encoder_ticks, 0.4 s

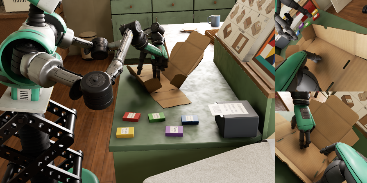R joints 82 40 -60 114 62 -82 45, 515 -44 102, -6 8 -99, 92 39 -3, 93, tips 15 -8 124, 24 99 126, 7 102 125, -10 40 66, -22 39 60. L joints 66 23 -33 74 81 -98 -67, 570 112 15, 3 -2 -100, 18 98 -2, 96, tips 16 10 122, 24 -106 124, 6 -106 125, -10 -40 66, -21 -39 60. Torso joints 183. Base. Camera 336 -1266 567, 9 90 -42, 99 -12 -5
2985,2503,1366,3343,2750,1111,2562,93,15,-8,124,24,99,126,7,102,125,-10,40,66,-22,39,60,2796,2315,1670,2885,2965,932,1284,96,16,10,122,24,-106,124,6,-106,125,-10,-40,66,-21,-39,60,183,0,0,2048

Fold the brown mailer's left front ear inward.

3009,2390,1298,3262,2748,1026,2554,84,15,-2,126,24,100,126,7,99,126,-10,41,66,-21,39,60,2797,2311,1647,2875,2944,925,1279,96,16,8,123,24,-106,124,10,-101,128,-10,-40,67,-21,-39,59,182,0,0,2048
